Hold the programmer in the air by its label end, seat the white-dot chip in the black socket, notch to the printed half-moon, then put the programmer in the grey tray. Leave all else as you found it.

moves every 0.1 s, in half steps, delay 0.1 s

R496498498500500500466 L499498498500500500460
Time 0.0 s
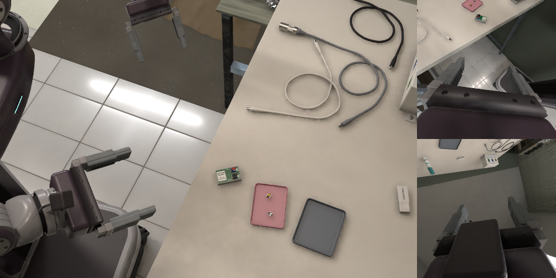C561 R464694337585531543461482590094e386615322 L464748442526564428405503468094e438643473

R497500499506504506500 L500496493505504501460
R501504502511508514500e509488504 L505496485512510504460e503490489
R503508505520514525500e518478506 L516494472521516508478e509490480
R506512510529520536500e515474512 L525492457533522508500e518482463
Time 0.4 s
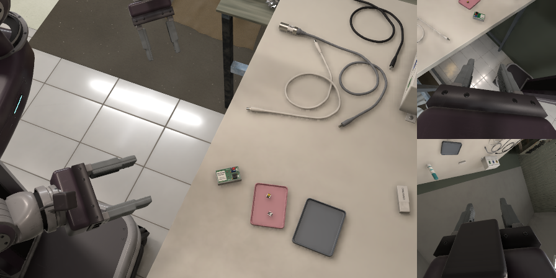C561 R464695338584535541467473591060e387614322 L465748440522569431404502473040e440642471

R508516514532524541500 L531488443539524507500
R509518515532528541500 L536484436540522504500
R508520516533532538500 L539484434535520500500
R508520521532534537500 L539484434528520497500
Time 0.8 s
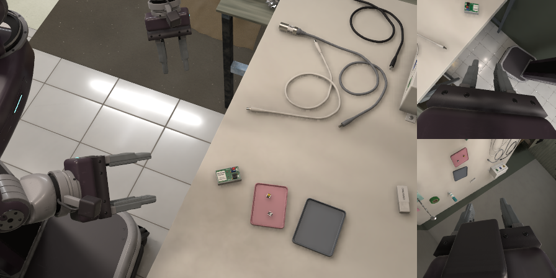C561 R467699341579550535497445584060e389609325 L473745427508586450401504490036e447632451

R509520523531534535500 L539484434525518494500
R510522524533536534500 L541484433523516491500
R513526525533540531500 L542484430520516490500
R514528527532540530500 L542484430517516490500
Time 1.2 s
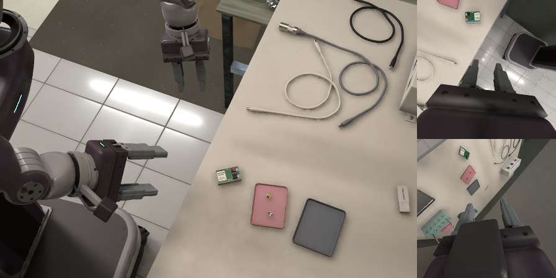C561 R470705347572563528535431563060e392608330 L483742412506594466401509505036e449626431

R513528529533540527500 L542484430514514489500
R513528529532544525500 L543484429513514490500
R515528528531544521500 L542486427510516489500
R516532530533544520500 L542486427509516488500
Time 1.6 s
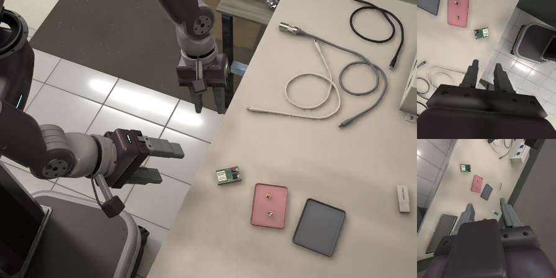C561 R474711353567571522565430528060e398611335 L493739397510597476403515518036e450625416

R516532530534544517500 L543488429508514490500
R516532530533546515500 L543488429506516491500
R516532530534546514500 L544490426505516490500
R516532530535546511500 L542492427505516490500
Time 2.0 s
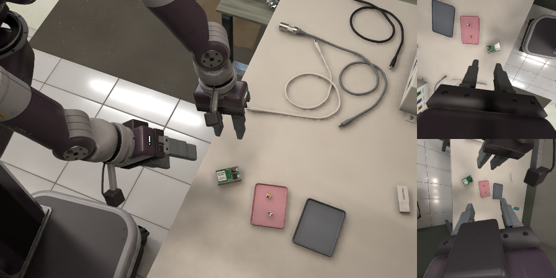C561 R478719360564575517577437485060e405616341 L503737380515597481407520531036e450628405

R518532529536546509500 L542494427505518490500
R517532527536546506500 L544494426505518490500
R517532527537544503500 L544500426505520490500
R516532526537544503500 L544506426507522489500
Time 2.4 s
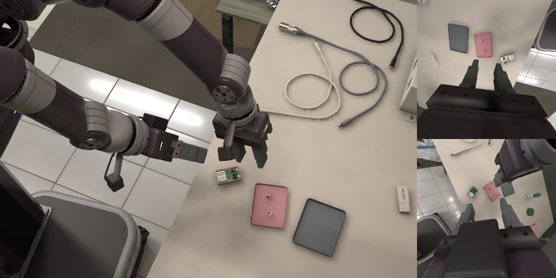C561 R483727366565574515567452443060e411623347 L513736364519597483414524544036e452636395

R517530525539544502500 L537508438506520487500
R516528523539542499500 L526510454503514489500
R515526521543542497500 L515508474502510492500
R516526518543540497500 L505502492
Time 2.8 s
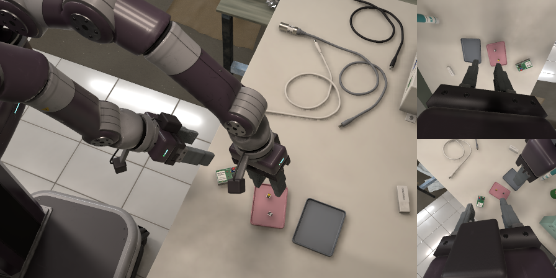C561 R487734371569571514542475413060e416631352 L520739352524596485422528556036e454646388

R514520515537534496500
R509514511530526496500
R504508507518514496500 L497500499
R498502501506504499500
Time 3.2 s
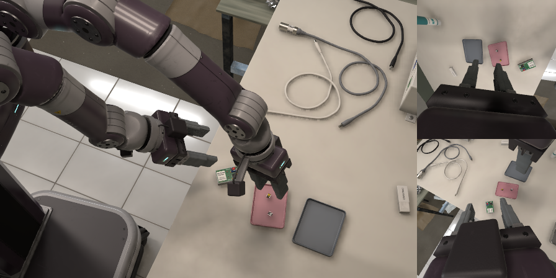C561 R490738374574566514521497402060e418638355 L521739351525596485423529557036e454647387

hold
hold
hold
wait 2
L496496500
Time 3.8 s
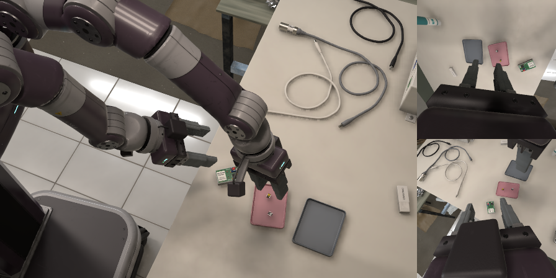C561 R490739375575565514519500402060e418639355 L521739351525596485423529557036e454647387

R497496499
hold
hold
Re505500501 Le501506502
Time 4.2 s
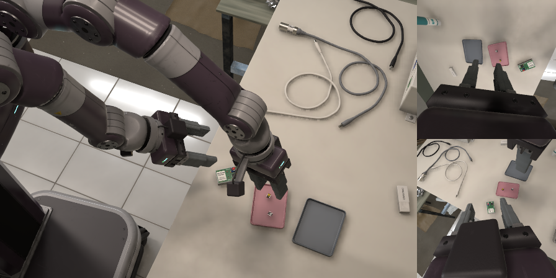C561 R490738375575565514519500402060e418639355 L521739351525596485423529557036e454647387

R497504499e505504501 L498502501e501512502
R497514499e502516499 L498512501e501520502
R497526499e500530500 L497526499e502532499
R497538499e503542501 L497538499e502544499
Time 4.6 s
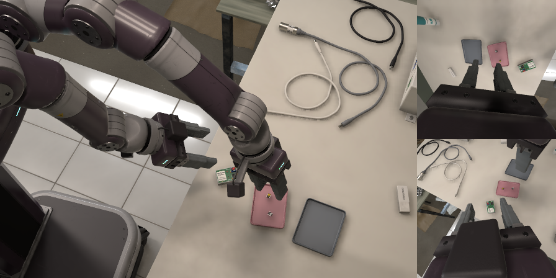C561 R490740375575565514519500402060e419640355 L521740351525596485423529557036e453649387

R497550499e505552501 L497550499e504552500
R498548501e505550501 L497548499e504550500
R498542501e503544501 L497540499e502546499
R497538499e500542500 L497538499e503546501
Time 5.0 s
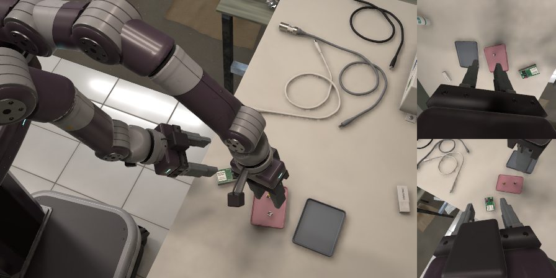C561 R490751375575565514519500402060e420650356 L521751351525596485423529557036e454659387

R497538499e499542498 L496538500e503546501
R497538499e499542498 L498538501e503544501
R497536499e502538499 L498536501e503542501
R500534500e502538499 L497536499e502542499
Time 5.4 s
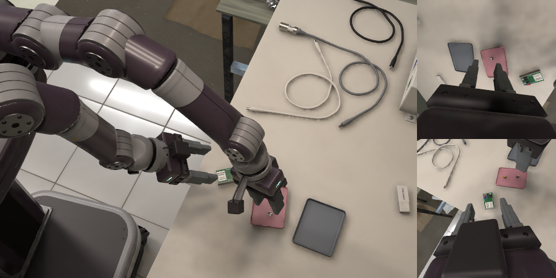C561 R490761375575565514519500402060e419659356 L521761351525596485423529557036e454668387

R499536498e502540499 L497536499e502542499
R497530499e499534498 L497530499e500538500
R497518499e496524498 L497518499e499528503
hold
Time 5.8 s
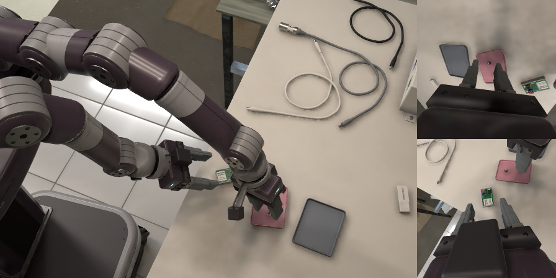C561 R490768375575565514519500402060e419667355 L521768351525596485423529557036e454676387

hold
L498498501
hold
hold
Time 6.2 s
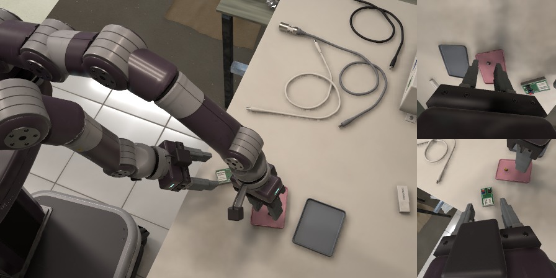C561 R490768374575565514519500402060e419668355 L521768351525596485423529557036e453677387

hold
L497498499
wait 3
R503504501500502500490 L497502499502498503479
R510508501 L497506499501496506500
R518512503 L500512500504496510500
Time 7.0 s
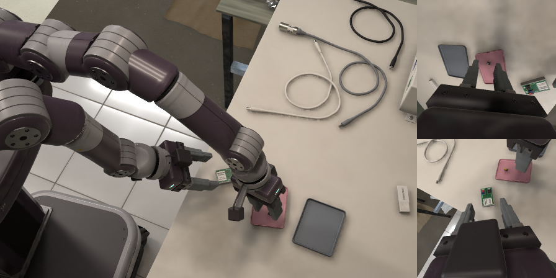C561 R490769374575565514518500402055e419669356 L521769351524596485423528557022e454678387

R523516503 L502516499505494511500
R517518501 L500518500505494511500
R509514499 L499516498505496509500
R502512499 L497514499503498505500
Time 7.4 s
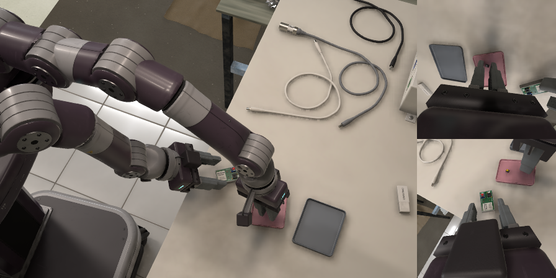C561 R495773375575565514518500402050e422673356 L521772351517598489418520554015e456686386

R500512500 L496514500502500503500
R498510501 L497512502
R497506499 L498508501501500502500
hold
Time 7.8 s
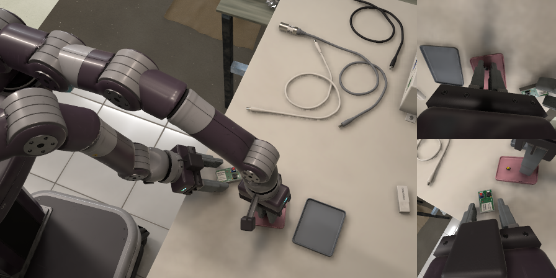C561 R496776375575565514518500402050e423676356 L521776351513599491417516554015e457691385

R497500499
hold
hold
hold
R497498499502500499460 L497498499500500500485
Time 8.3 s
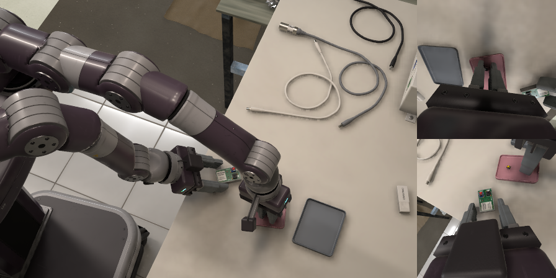C561 R496776375575565514518500402050e423677356 L521776351513599491417515554015e457693385

R497498499502502499460
R499498498500502500460
R500498500500500500490
R498498501500500500490
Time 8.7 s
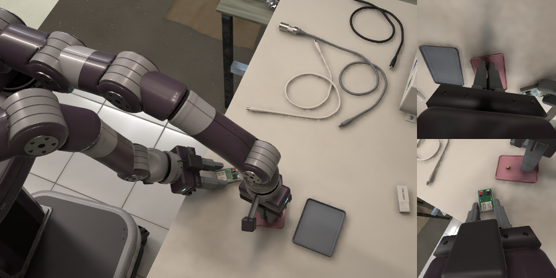C561 R496776375575565514517501402034e423677356 L521776351513599491417516554008e457693385

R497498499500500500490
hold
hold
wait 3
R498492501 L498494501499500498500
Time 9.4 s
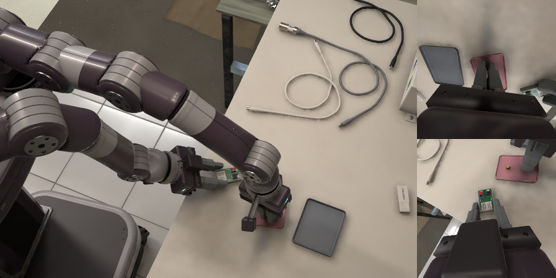C561 R496776375575565514518501402034e423677356 L521776351513599491417515554008e457693385

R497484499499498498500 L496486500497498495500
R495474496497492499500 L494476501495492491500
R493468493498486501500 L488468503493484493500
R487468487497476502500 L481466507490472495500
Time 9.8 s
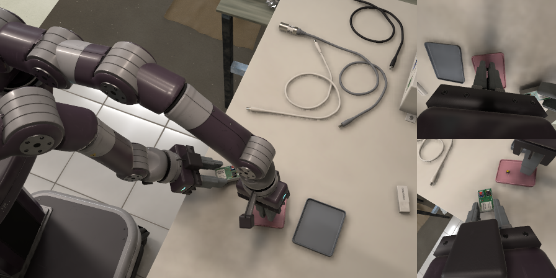C561 R495772375574565516522499402034e422674355 L521773351517598489416521550009e456687386

R481470481494468501500 L476468510486462497500
R476472477491466501500 L469468514485454498500
R474472473489464502500 L460466520482448502500
R470474469489464502500 L454466524482446504500
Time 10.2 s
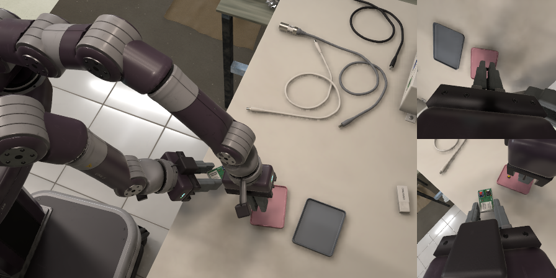C561 R491766370568567529544494410034e420667347 L515766354524596484406527519008e452672388

R467476466487464501500 L448468527480446505500
R466476464486462499500 L446472526479446508500
R465478463486462499500 L444474527480446513500
R465482463486462499500 L443478526479446515500
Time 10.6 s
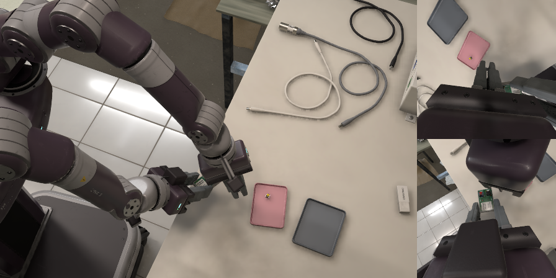C561 R484761363558571540567486427034e418659338 L504760360528594480406522474008e445658393

R466482464487460501500 L443480526480448517500
R470484469488462503500 L444482523481448519500
R473488474488462503500 L444484520480448521500
R477490481488464503500 L447486513481450523500
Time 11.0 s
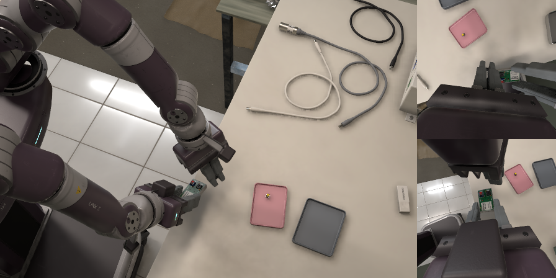C561 R477757355545576548585480451034e417654330 L492755365525594476423504436008e438648397

R480490486487466506500 L450490510482452525500
R485494491490472506500 L455492504483452529500
R491496494493482504500 L461492498485452530500
R496498498497490502500 L471496494490462525500
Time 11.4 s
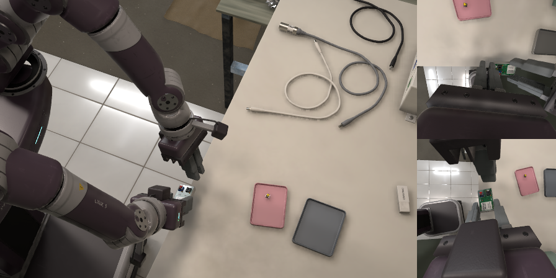C561 R474756353531581550594480473034e417652327 L482753367517594471454482413008e434644400

R497498499 L480496494492474517500
R497498499500500500500 L489498497496486509500
hold
R498498501 L499498498
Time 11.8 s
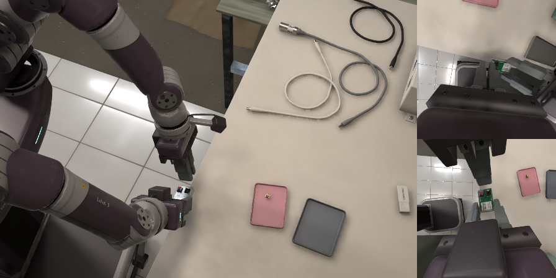C561 R473756352529582550595481476034e417652326 L478753366511595469472473408008e434643401

hold
hold
hold
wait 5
L498498497497500499500
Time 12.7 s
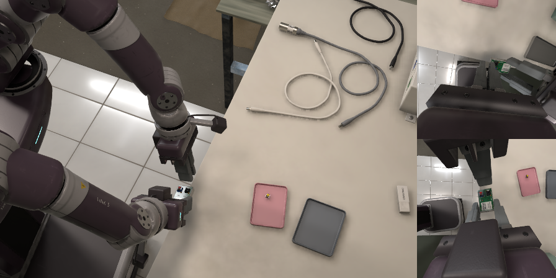C561 R474756352529582550595481476034e417652326 L478753366511595469472474408008e434643401

L498496492
L499496487
L497494480499500498500
L497496480
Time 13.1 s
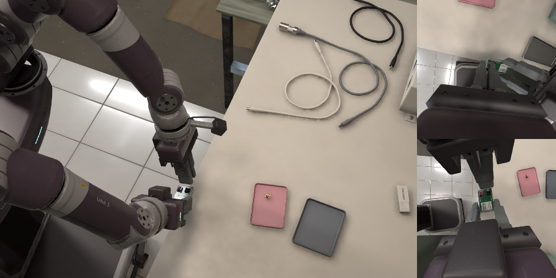C561 R474756352529582550595481476034e417652326 L478753364511594468471473408008e433643400

L499498479499500498500
L501502486
L499502491497500499500
L500500496
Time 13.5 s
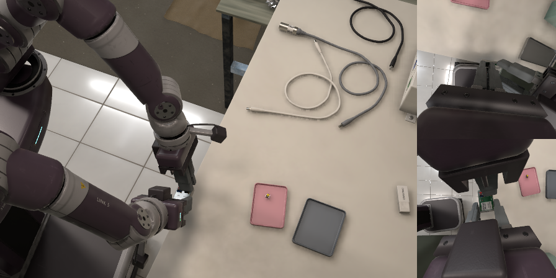C561 R474756352529582550595481476034e417652326 L479753360512594468471472408008e433644398

L499500498499500498500
hold
hold
hold
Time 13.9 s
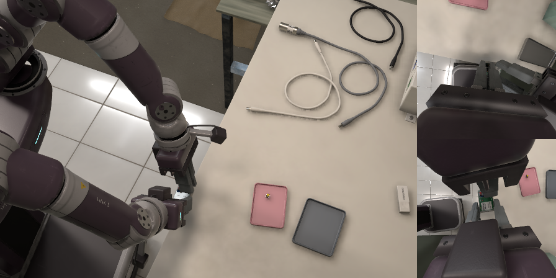C561 R474756352529582550595481476034e417652326 L479753359513593467471471409008e434644398

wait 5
L498498501
hold
hold
L498500501502500499500
hold
L497502499
L497502499
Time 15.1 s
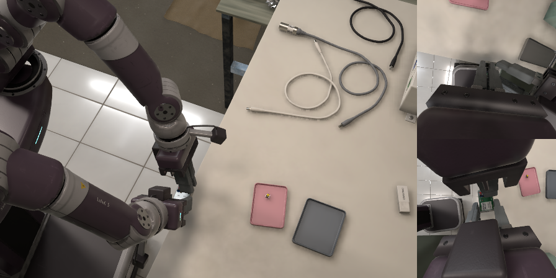C561 R474756352529582550595481476034e417652326 L479753359513594468471472408008e433644397

L499502498
hold
L497502499
hold
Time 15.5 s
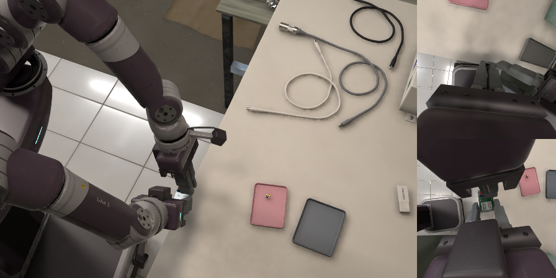C561 R474756352529582550595481476034e417652326 L479754359513594468471472408008e434645397

L498502501
L500502500501500502500
hold
hold
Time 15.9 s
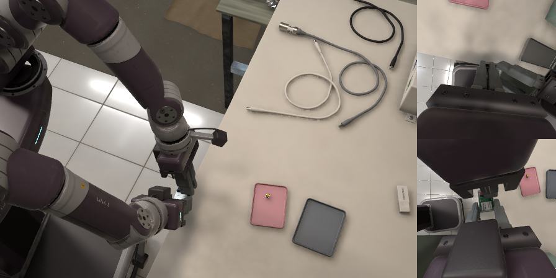C561 R474756352529582550595481476034e417652326 L479755359512594468471472408008e434645397

hold
L497500499
hold
hold
R498496501
hold
L497500499
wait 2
L497498499500500500510
L495496499500500500505
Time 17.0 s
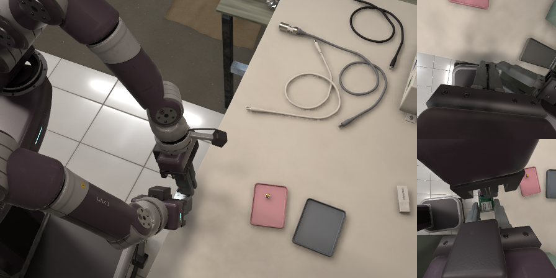C561 R473756352529582550595481476034e417652326 L479755359513594468471473408008e434645397

L495494499
hold
L498498501
hold
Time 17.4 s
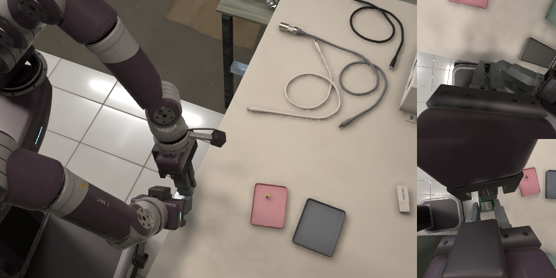C561 R474756352529582550595481476034e417652326 L478754359513594468471473408013e434645397

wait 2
L498496501
L497494502
L498490504
R499496503504500502500 L499488505497498502500
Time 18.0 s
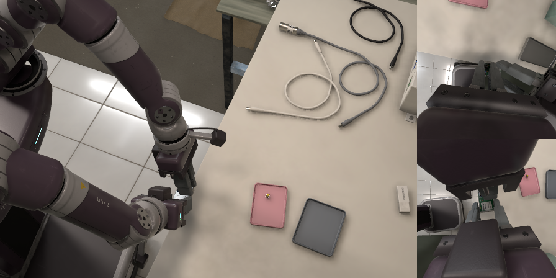C561 R474756352529582550595481476034e417652326 L478754359512594468471473408013e434645397

R502492503515498505500 L498484513490494506500
R508488505524496509500 L499478517485490509500
R509484506530494510500 L500476519480486513500
R509482506532494511500 L500476519478484514500
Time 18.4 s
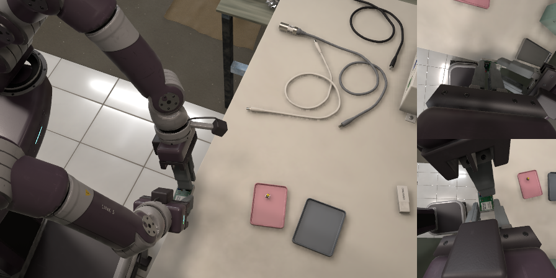C561 R475754353525577558596487476034e419654324 L478750361510592462477465409013e433643401

R510482508535494511500 L499476517477482512500
R510482508535496511500 L497474518477482509500
R508484509535496511500 L499474517476480507500
R508482509535494511500 L499476514478480506500
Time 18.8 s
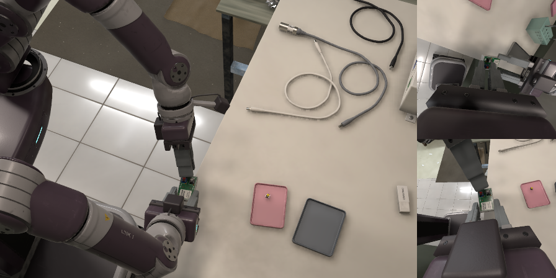C561 R477751355516562577598502479034e425661318 L479745365508585448492448415013e433641408

R508482509535494511500 L498476513480478505500
R508484509535494511500 L498476513479478504500
R508484509535496511500 L497476511480478503500
R509482511535496511500 L498476508479478501500
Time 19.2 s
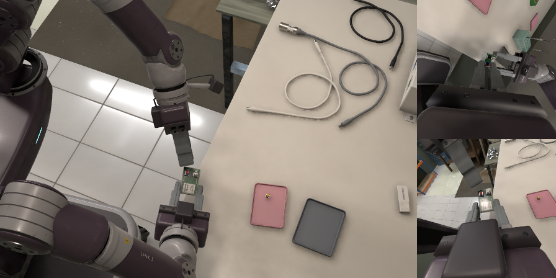C561 R479747357507542591598516486034e430672314 L479740368515576436508435425013e432639413

R507482512535494511500 L499478505480476498500
R507484512534496510500 L503478505482476497500
R505486509529498508500 L502482503486482497500
R503490505520498506500 L502486503491486496500
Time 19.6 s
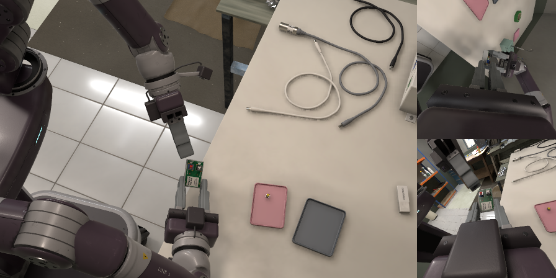C561 R481744359500518598596527495034e435684313 L479735370528566430520425438013e429637416

R500494504511498503500 L499494503495492499500
hold
R498498501
hold
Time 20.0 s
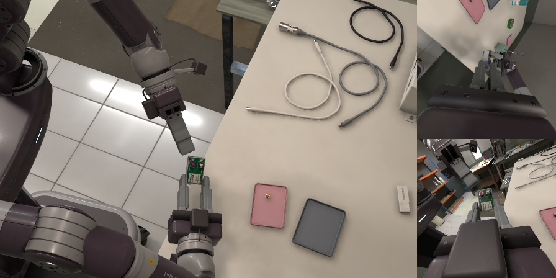C561 R482743360499508600595530499034e436689313 L480734370533562429523421443013e428637416

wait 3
L501500497500500500527
L502502496
L506506494
L509508492500502500500
